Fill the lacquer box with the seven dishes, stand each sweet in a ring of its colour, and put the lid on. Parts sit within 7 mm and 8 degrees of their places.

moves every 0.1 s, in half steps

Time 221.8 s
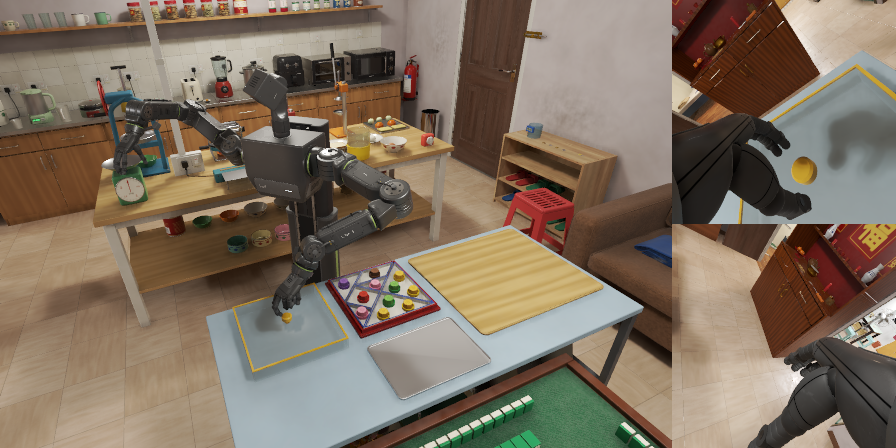C531 R311635591500600500456500410081t513490603i518589604m503590605r489590602l476588586e342612681 L454710484500600500578500562052t513493605i520428605m506428605r491466555l482467550e538643525

L492510495
hold
hold
L502500501
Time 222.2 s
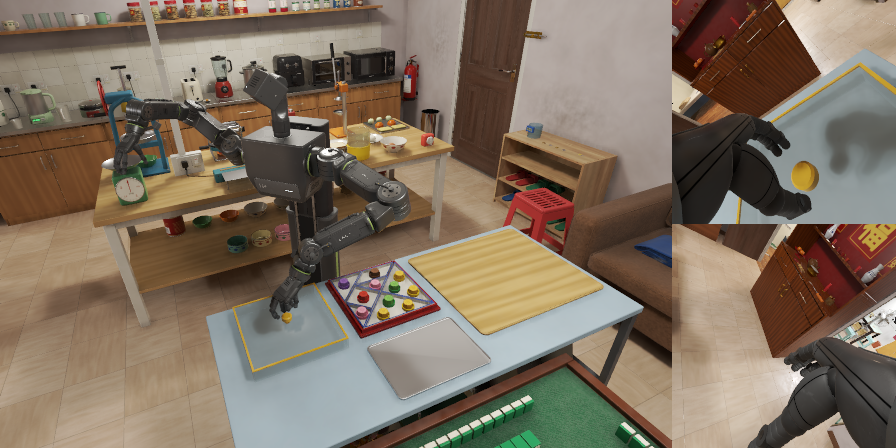C531 R312635591500600500456500410081t513490603i518589604m503590605r489590602l476588586e342612681 L452712483500600500578500562052t513493605i520428605m506428605r491466555l482467550e537644524

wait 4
L503498502
hold
hold
hold
L501506503t500498500i500503500m500503500
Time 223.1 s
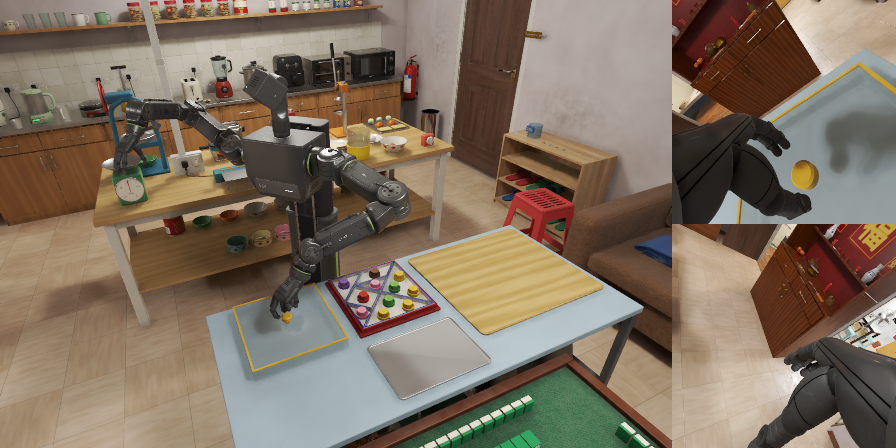C531 R312635591500600500456500410081t513490603i518589604m503590605r489590602l476588586e342612681 L453712483500600500578500562052t513493605i520428605m506428605r491466555l482467550e537644524

L500514504500498500500t500495500i500505500m500505500
L500526504
L500534504t500497500m499502500
L501534503t501488499i499507500m499506499r500500499l500500499
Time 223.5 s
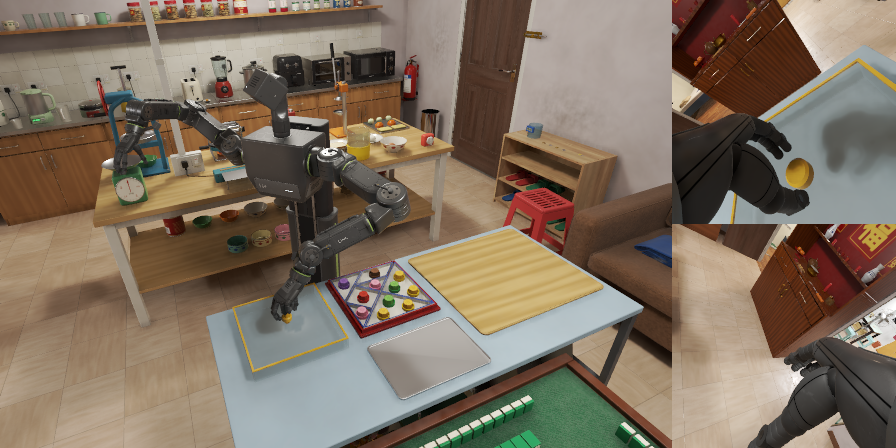C531 R312635591500600500456500410081t513490603i518589604m503590605r489590602l476588586e342612681 L452715483500600500578500563043t513489605i520433605m506433605r491466555l482467550e536645524

L501532503t500498500i499502500m500502500r500500501l501500500
L502520501t500501500i500499500m500499500r500500501
hold
Lt500503500
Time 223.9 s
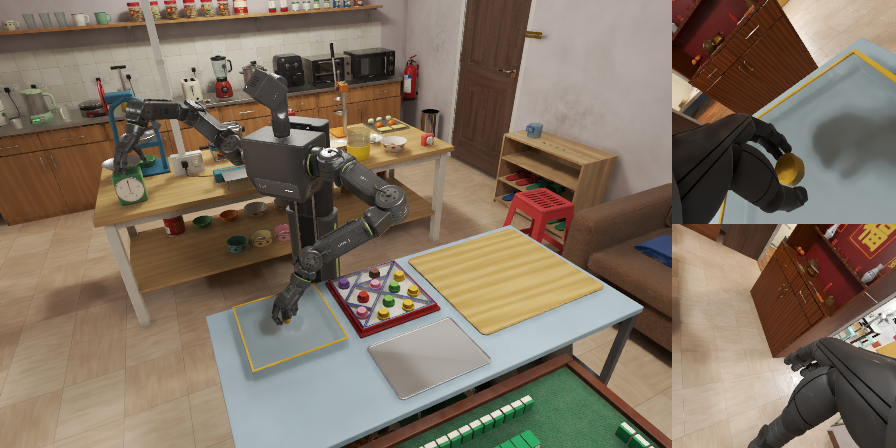C531 R312635591500600500456500410081t513490603i518589604m503590605r489590602l476588586e342612681 L452719483500600500578500563040t513486605i520434605m505434605r491466556l483467550e535647524

hold
hold
Lt500497500i500503500m500503500
Lt500495500i500505500m500505500
Lt500495500i500505500m500505500
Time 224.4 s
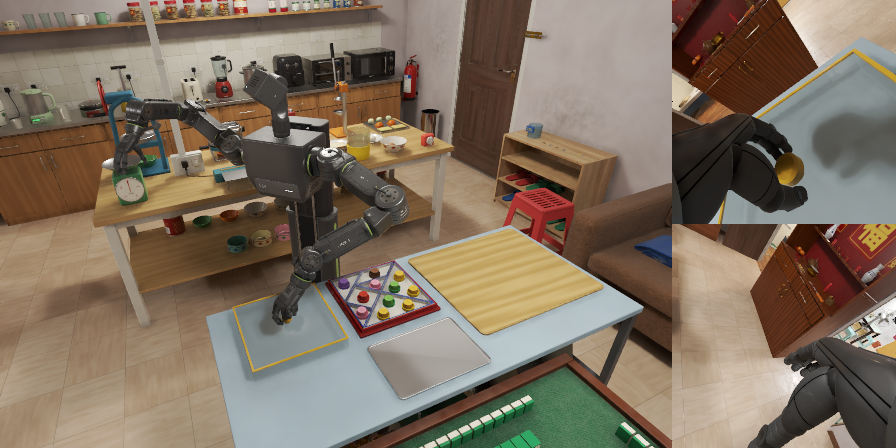C531 R312635591500600500456500410081t513490603i518589604m503590605r489590602l476588586e342612681 L452719483500600500578500563035t513485605i520437605m505437605r491466556l483467550e535647524

Lt500495500i500505500m500505500
Lt500496500i500505500m500505500
Lt500496500i500505500m500505500
Lt500496500i500499500m501500500
Lt500494499i499503499m500503499
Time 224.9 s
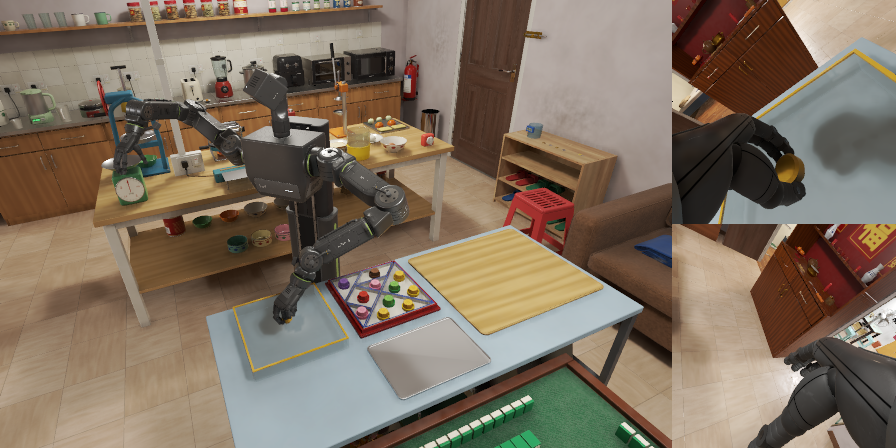C531 R311635591500600500456500410081t513490603i518589604m503590605r489590602l476588586e342612681 L452719483500600500578500563028t513481605i520440605m505440606r491466556l483467550e535647524

Lt501483495i499509498m500508497r500500498l500500498
Lt502473490i498515496m499514495
Lt503471488i498516495m499515494r500500497
Lt503470488i498517495m499516494l501500498
Lr500500498
Lr500500498l501500498
Lr500500498l500500498
hold
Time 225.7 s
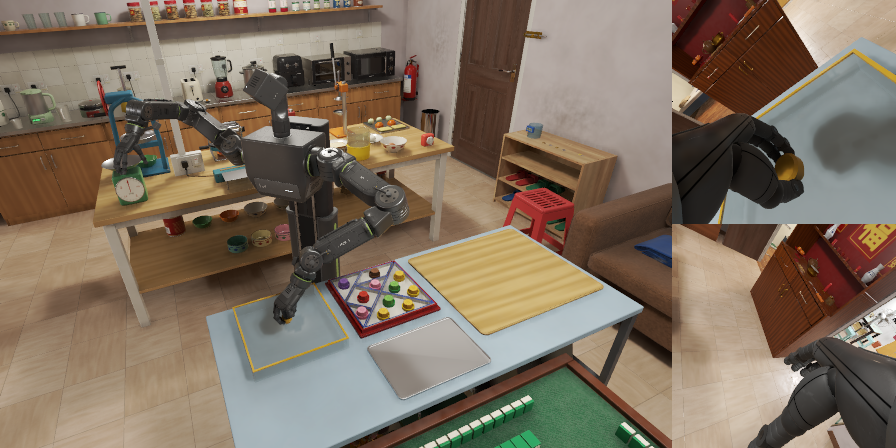C531 R312635591500600500456500410081t513490603i518589604m503590605r489590602l476588586e342612681 L452719483500600500578500563023t512479604i521442605m504442605r492466550l482467545e535647524

Lr500500498l500500498
Ll501501500
hold
Lr500499499
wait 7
L502494501
L502484501
L502462501
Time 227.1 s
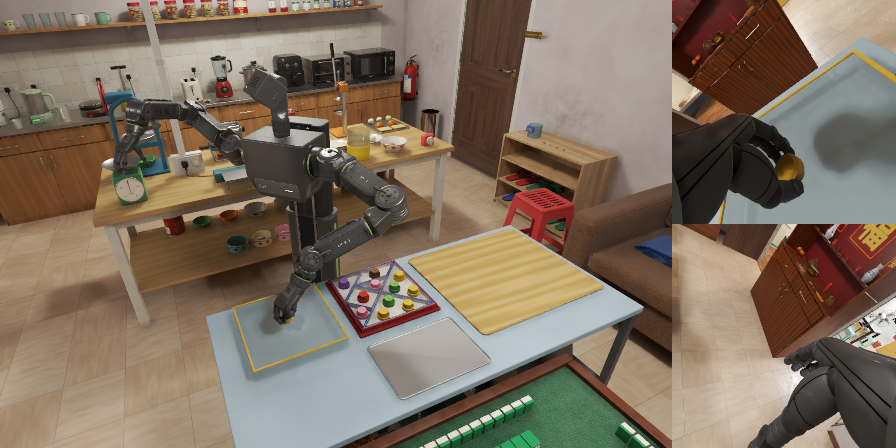C531 R312635591500600500456500410081t513490603i518589604m503590605r489590602l476588586e342612681 L453718483500600500578500563023t512479604i521442605m504442605r492466549l483468545e535647524

L502440501
L506426506
L515422510
L538438522
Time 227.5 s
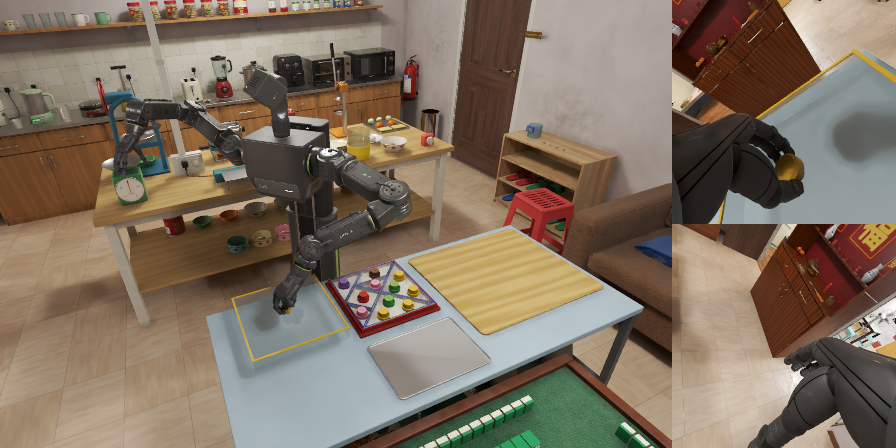C531 R312635591500600500456500410081t513490603i518589604m503590605r489590602l476588586e342612681 L454708484500600500578500563023t512479604i521442605m504442605r492466549l483468545e538644525

L562458532
L590480545
L608490554
L620494562
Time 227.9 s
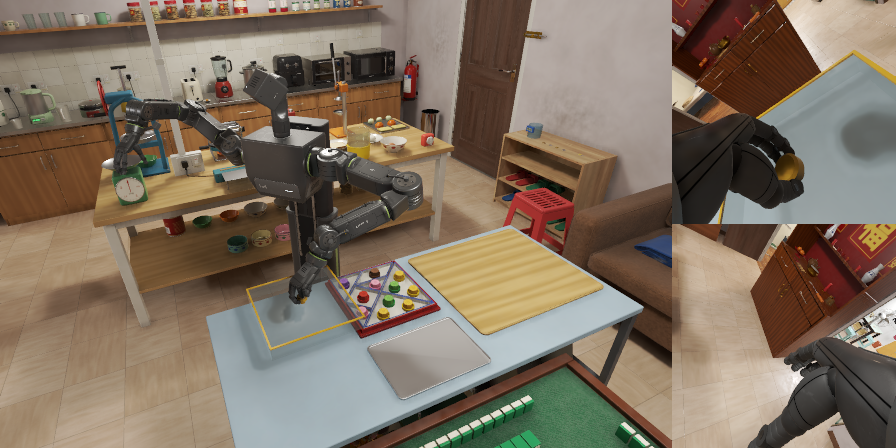C531 R312635591500600500456500410081t513490603i518589604m503590605r489590602l476588586e342612681 L467705490500600500578500563023t512479604i521442605m504442605r492466549l483468545e548641535

L623496564
L625498565e570482625
L625498565e564482631
L626498563e553486636
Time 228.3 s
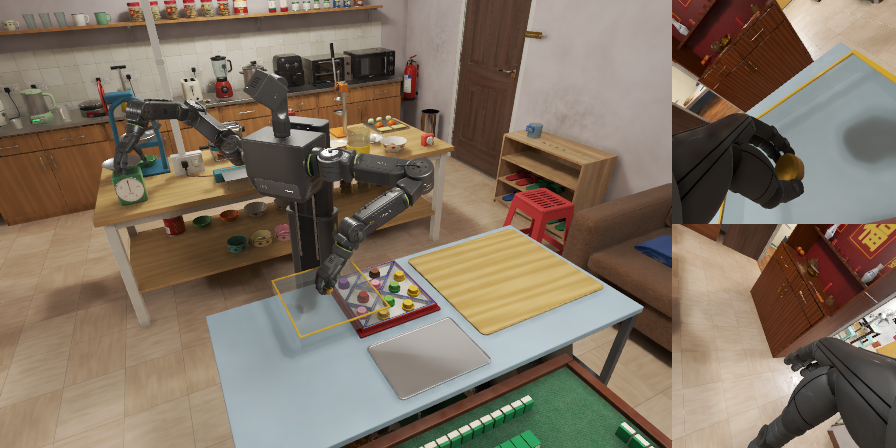C531 R312635591500600500456500410081t513490603i518589604m503590605r489590602l476588586e342613681 L486705500500600500578500563023t512479604i521442605m504442605r492466549l483468545e560638554

L625498565
L625496565
L625498565
L626498563e509482631
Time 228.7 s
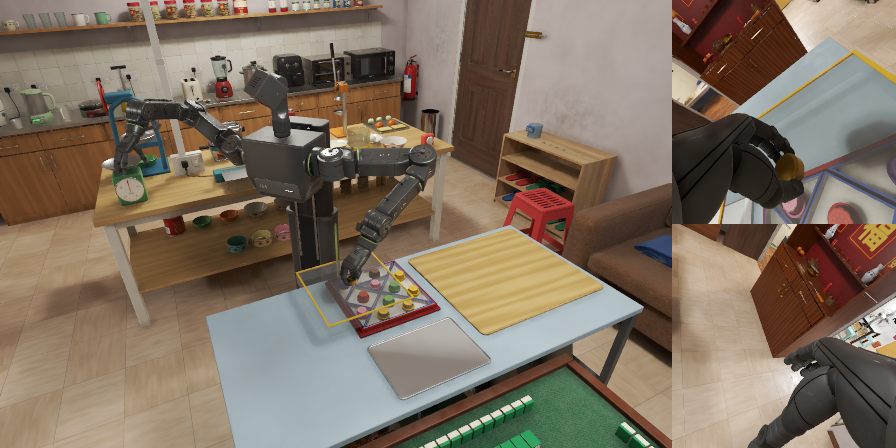C531 R312635591500600500456500410081t513490603i518589604m503590605r489590602l476588586e342613681 L506705510500600500578501563023t512479604i521442605m504442605r492466549l483468545e566635576

L624498562e501490629
L614500559e494504614
L600504552
L574512540
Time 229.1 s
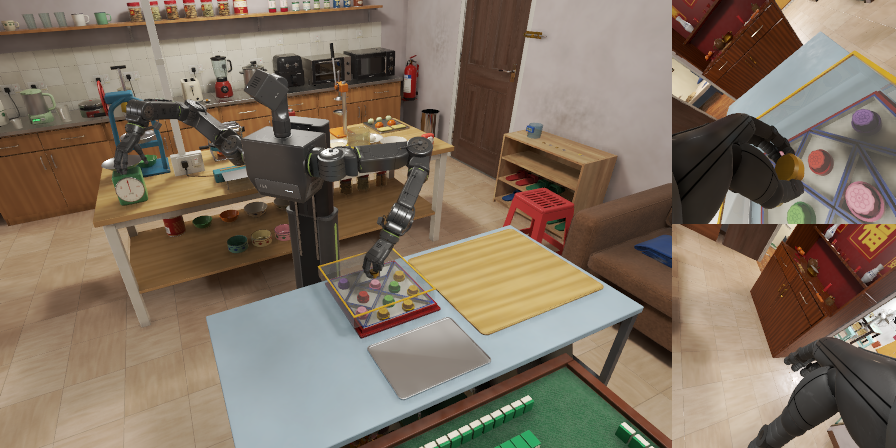C531 R312635591500600500456500410081t513490603i518589604m503590605r489590602l476588586e342613681 L523705519500600500578501563023t512479604i521442605m504442605r492466549l483468545e566634595

L548518526
L525520513
L511514505
hold
